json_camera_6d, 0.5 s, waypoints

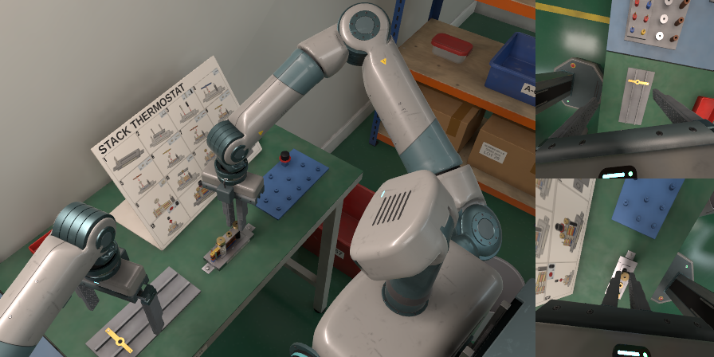R -74 103 1192, 1 67 74, 91 30 -28, 18. L -264 249 930, 1 67 74, -94 -25 24, 128. Base. Camera 1026, -1 -67 -74
{"right": {"position": [-0.074, 0.103, 1.192], "rotation": [0.410, -0.677, 0.611, 0.912, 0.297, -0.282], "gripper": 0.018}, "left": {"position": [-0.264, 0.249, 0.930], "rotation": [-0.348, 0.699, -0.625, -0.937, -0.250, 0.243], "gripper": 0.128}, "base": [0.000, 0.000, 0.000]}

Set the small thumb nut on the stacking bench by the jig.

{"right": {"position": [-0.074, 0.103, 1.191], "rotation": [-0.720, -0.510, 0.470, 0.694, -0.538, 0.479], "gripper": 0.010}, "left": {"position": [-0.264, 0.249, 0.930], "rotation": [-0.349, 0.699, -0.625, -0.937, -0.251, 0.243], "gripper": 0.128}, "base": [0.000, -0.001, 0.000]}
